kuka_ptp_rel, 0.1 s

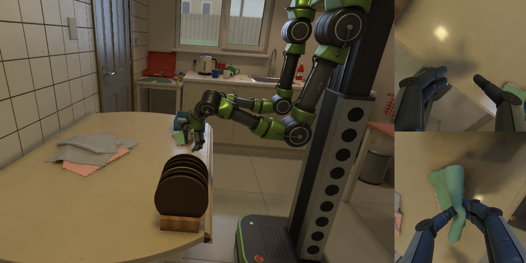R joints -1 -5 103 22 -41 154, 567 -175 843, 33 10 -94, -90 -27 -34, 1, tips 0 -10 146, 12 8 147, -12 8 146. L joints 3 5 107 36 -79 133, 549 163 906, 9 -11 -99, 66 -74 14, 48, tips 0 33 145, 12 -32 147, -12 -32 147. Torso joints 656. Base. Camera 490 1120 1342, 4 -93 -36, -100 -6 6

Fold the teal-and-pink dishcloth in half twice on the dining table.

R: PTP_REL {A1 0.14, A2 -0.77, A3 0.06, A4 0.93, A5 1.17, A6 -1.21}
R: GRIP(0.0)
L: GRIP(48.5)
